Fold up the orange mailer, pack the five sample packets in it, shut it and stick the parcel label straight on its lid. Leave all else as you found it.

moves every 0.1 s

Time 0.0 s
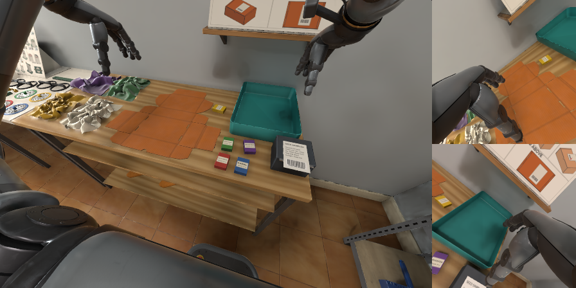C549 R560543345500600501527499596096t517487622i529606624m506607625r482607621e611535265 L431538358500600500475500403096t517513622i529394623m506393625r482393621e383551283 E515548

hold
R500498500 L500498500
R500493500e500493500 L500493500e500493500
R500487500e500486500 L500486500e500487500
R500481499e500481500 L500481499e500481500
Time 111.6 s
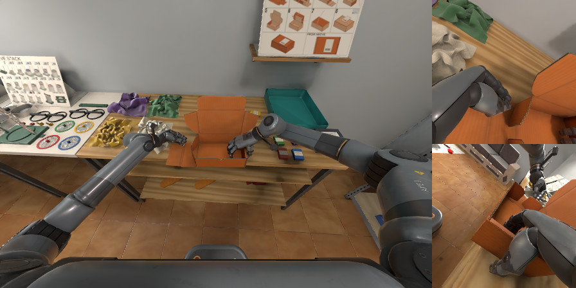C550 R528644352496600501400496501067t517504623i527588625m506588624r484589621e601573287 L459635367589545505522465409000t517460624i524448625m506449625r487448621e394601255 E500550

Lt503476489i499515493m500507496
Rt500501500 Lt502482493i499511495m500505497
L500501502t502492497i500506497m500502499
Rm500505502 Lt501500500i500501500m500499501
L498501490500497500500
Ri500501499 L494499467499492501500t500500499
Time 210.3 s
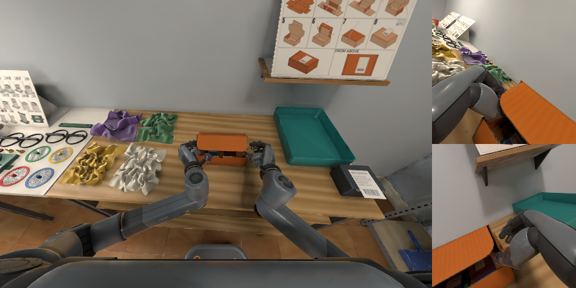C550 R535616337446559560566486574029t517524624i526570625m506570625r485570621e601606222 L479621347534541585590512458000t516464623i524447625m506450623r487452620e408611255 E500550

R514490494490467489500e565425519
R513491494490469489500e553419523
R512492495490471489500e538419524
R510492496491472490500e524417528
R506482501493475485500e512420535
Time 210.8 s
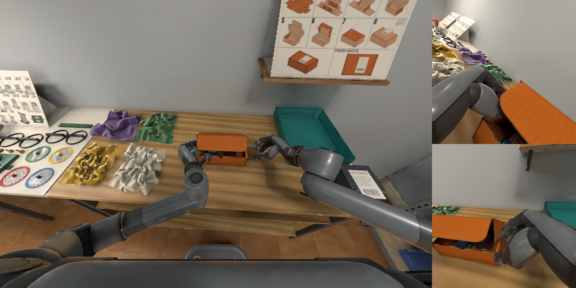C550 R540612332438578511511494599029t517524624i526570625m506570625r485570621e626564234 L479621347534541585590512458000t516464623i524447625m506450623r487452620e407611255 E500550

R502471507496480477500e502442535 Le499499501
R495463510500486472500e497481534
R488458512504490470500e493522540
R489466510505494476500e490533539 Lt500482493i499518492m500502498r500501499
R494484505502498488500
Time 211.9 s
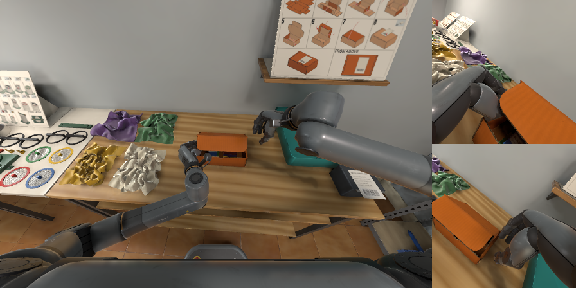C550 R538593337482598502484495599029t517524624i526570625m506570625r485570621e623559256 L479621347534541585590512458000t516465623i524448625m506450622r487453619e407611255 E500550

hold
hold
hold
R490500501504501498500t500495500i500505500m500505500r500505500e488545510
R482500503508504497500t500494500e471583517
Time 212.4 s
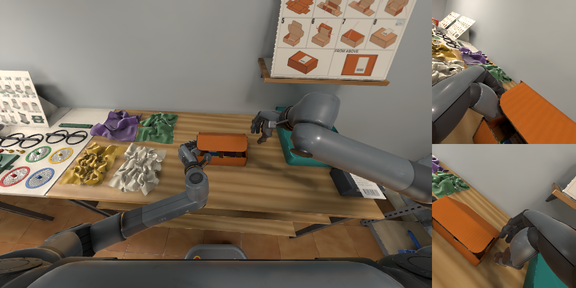C550 R535593337483598506485491599034t517522624i526572625m506572625r485573621e621566258 L479620347534541585590512458000t516465624i524448625m506451623r487452620e407611255 E500550

R480500504509506497500e462578516
R481500503509506496500r500502500e469544515
R481501502509506496500i500501500
R473501504513508495500
R460502508518512493500
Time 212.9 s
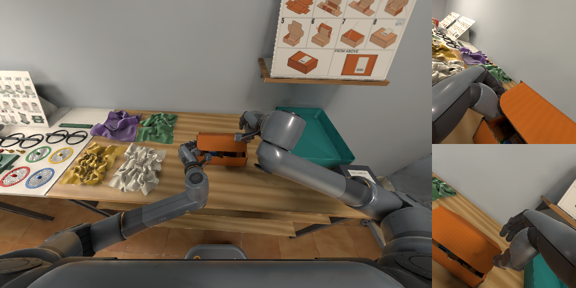C550 R523593340494596528498472596040t517518624i526575625m506575625r485576621e606590268 L478621347534541585590512458000t516465624i524448625m506451623r487452620e407611255 E500550

R455504507518511493500
R461509503510505496500
R471515501504501499500
R479517501501500500500
R485517501e490504505
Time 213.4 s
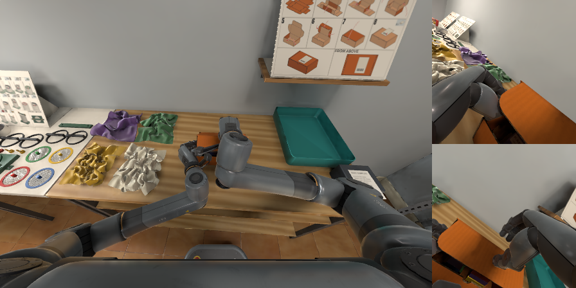C550 R506600342502591541504459591041t517518624i526575625m506575625r485576621e588596280 L479621347534541585590512458000t516465624i524448625m506451622r487452620e407611255 E500550

R493516500
R499516501
R501516502501500500500
R501516505502500500500
R501517509
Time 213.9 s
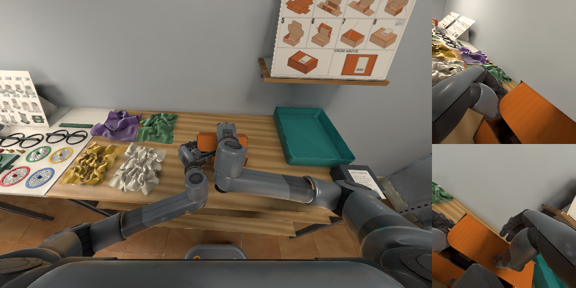C550 R505606344501590543504457590040t516519624i526575625m506575625r485576621e588597280 L479621347535540585590513457000t516465624i524448625m506451622r487452620e407611255 E500550

R501517510t501500500
R501513507 Lt501481493r500501499
Rm500500499
Rt503499500
hold
Lt501490497i499509497r500500501
Rt504499501 Lt501500500i500501500r500500501
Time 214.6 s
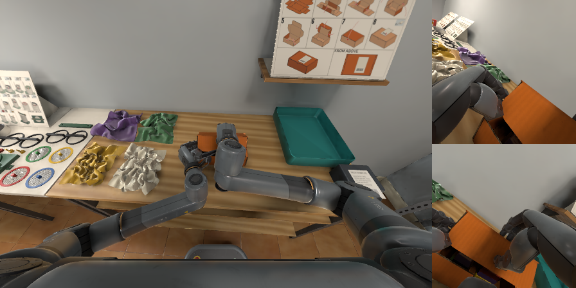C550 R505608345501591542503458590041t515518623i526576625m506575624r485576621e589597279 L479621347535539585589514457000t516465624i524448625m506451622r487452620e407611255 E500550

Rt503499501i500499500m500501500r500498500 Lt500501500i500499500m500499500r500499500
R501509504t502504500i500497499m500499500r500495500 Lt500501500i500495501m500498500r500497500
Rt502506500i500496499 Lt501501499i500497500m500497500r500496500
Rr500499500 Lt502501499i501493501m500496500r500496500
Ri500497500r500499500 Lt503507499i501486499m500489501r499485501
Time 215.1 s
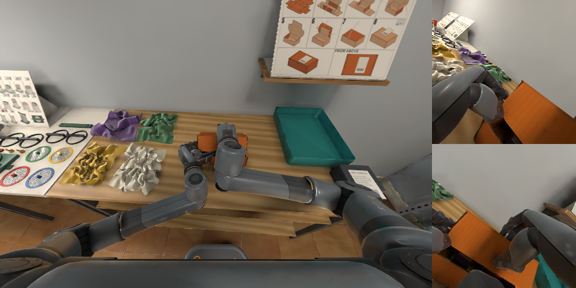C550 R505608345501590543503457590041t516518623i526575624m506575624r485573621e589597279 L479621347535541584589513457005t514469624i524447626m506448622r487450620e407611255 E500550

Lt503511500i502479497m500486502r498482501
Lt504512500i501491497m500487502r499486501
Lt505510500i501495499r499493501
Rt502505500 Lt505507500i500500501
Rt502503500i500498500r500498499 Lt505505500r500499500
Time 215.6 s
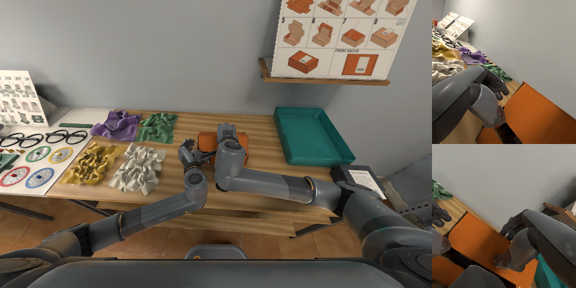C550 R505609345502590543503457590040t515519623i526575624m506576624r485574621e589597279 L478622347535541584589513457029t515478623i525432624m506433624r486433621e407611255 E500550

Rt502502500m500499500 Lt505504500
Rt502501500i500499500r500499500
Lt505503501
Lt505503501
Lt505502501
Rt503502500i500498500 Lt505502501
Lt505501501
hold
L501494497498502500500
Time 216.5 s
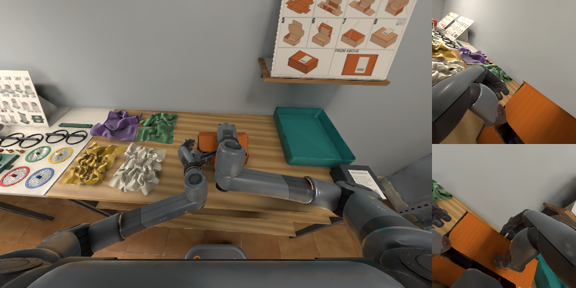C550 R505609345502590543504457590041t515519623i526576625m506576625r485575621e589597279 L478622347535542584589513456030t517478624i525431624m506432625r486432621e407611255 E500550

Rt502502500 L500489490496507501500
L496485485494514503500t505501501
Rt502503500i500497500 L492484486492520505500
R500506501500500500500 L488483490490527507500e447450492
Rt502504500i500497500m500498500 L482484495486536509500t502499500e437422495
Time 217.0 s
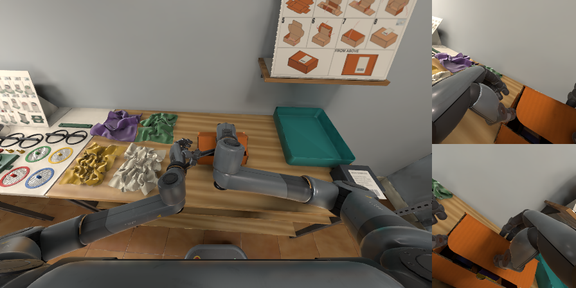C550 R505610345501592540505460591039t516519623i526574625m506576624r485574621e587598279 L474616340554557562566518427031t521479625i525432624m506432625r486432621e390598250 E500550

Rt501503500 L481485497483542511500t499498499e442402497
Rt501502500i500499500r500499500 L482489496484543513500t496497499e460396501
Rt500501500 L484489498487537512500t496496499
L486491501491527509500
Rt500501500 L489493501494520507500
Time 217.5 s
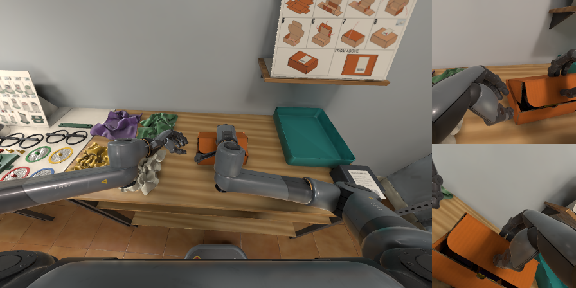C550 R505610345501591542504458590039t517519624i526574625m506575625r485573621e588598278 L466613337562578507505506400027t517475623i525432624m506432625r486432621e372553252 E500550

Rt501500500r500499500 L491495501495518507500
L492496503496518507500
L490497511500519510500
Ri500501500 L487499520504520514500
L487500524506522515500
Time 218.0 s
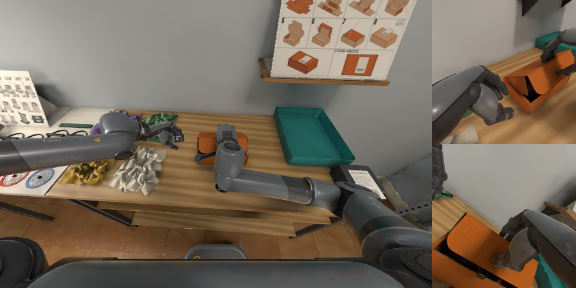C550 R505610345501590543504457590039t517519624i526574625m506575625r485573621e589598278 L460612341547588489472503404026t517475623i525432624m506432625r486432621e375538259 E500550

L487500525507524516500
Ri500499500 L485500528508526518500e513492527
L486501530509529518500e514500529
L494504533515531510500e510521525
L502508536519533501500e508542522
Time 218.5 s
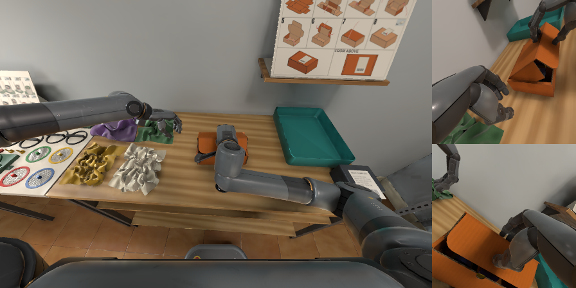C550 R505610345501590543504457590039t518519624i526574625m506575625r485573621e588598278 L452614359515599494424508436026t517475623i525432624m506432625r486432621e381539274 E500550

R500501501t499500500 L507511541519532496500e515551526
L512511544516530494500
L518510543510524494500
L520509540505518495500
Ri500501500m500501500r500503500 L523509533503515497500
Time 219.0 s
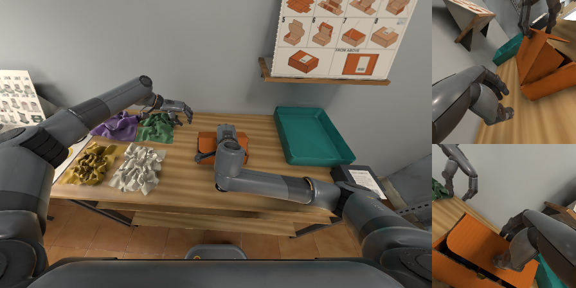C550 R505610345501591542504458591040t517518624i526574625m506575625r485573621e589598278 L462619382526597504405526481026t517475623i525432624m506432625r486432621e399561293 E500550

Rr500502500 L534509520502511498500
Rt500501500r500502500 L546510510501506499500
L552509503500504500500
L554509499500503500500
L555509498501503499500
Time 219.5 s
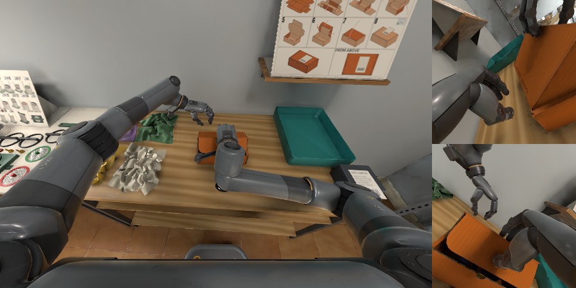C550 R505610345502591542504458590040t517518624i526575625m506575625r485575621e588598279 L489624385528596502404528492026t517475623i525432624m506432625r486432621e421567304 E500550

L550511497501502499500
L534517493500501500500
L517522489500501500500
L505519487
Rt499500500 L500511488
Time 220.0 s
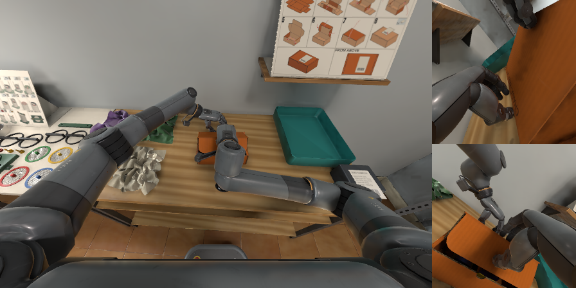C550 R505610345501591542504458591040t517518624i526575625m506575625r485575621e589598278 L502633380529596501404529495026t517475623i525432624m506432625r486432621e429572304 E500550

L498505493
hold
Li500501500
hold
R501502501501499500500t500501500 Li500502500
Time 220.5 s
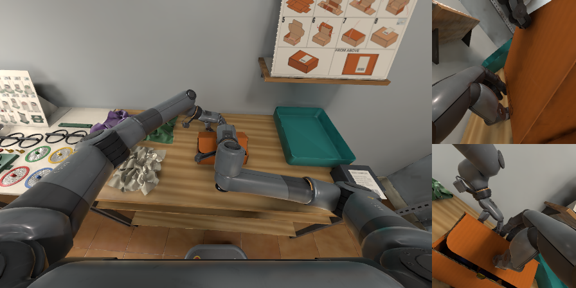C550 R505610345501591542504458590041t516518624i526575625m506575625r485575621e589598278 L501633379529596502405529495026t517474623i526431625m506432625r486432621e426573303 E500550

R502506505504498500500
R503510508507497500500e510495495
R503512509507498500500t500501500
R502512506507499500500
R502513502509500500500 L500501499i500502500
